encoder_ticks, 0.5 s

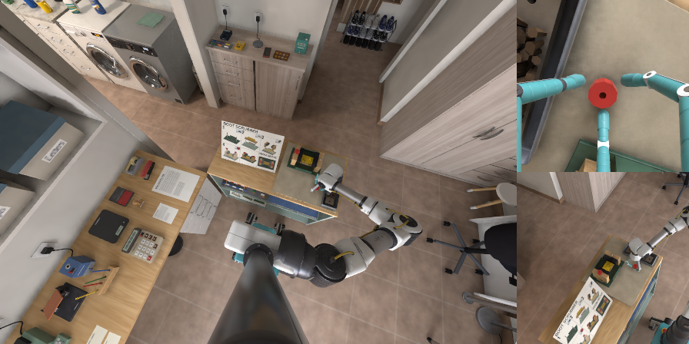R joints 68 55 -103 113 64 -68 -19, 475 -253 32, 0 -1 -100, 11 99 -1, 50, tips 0 -31 200, 27 16 200, -27 16 199. Torso joints 505. Base. Camera 28 9 1185, 34 13 -93, 34 -94 -1
2819,2669,877,3329,2775,1276,1834,50,0,-31,200,27,16,200,-27,16,199,505,0,0,2048

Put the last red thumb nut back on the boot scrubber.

2819,2670,876,3329,2774,1276,1835,33,0,-23,200,20,12,200,-19,11,200,505,0,0,2048
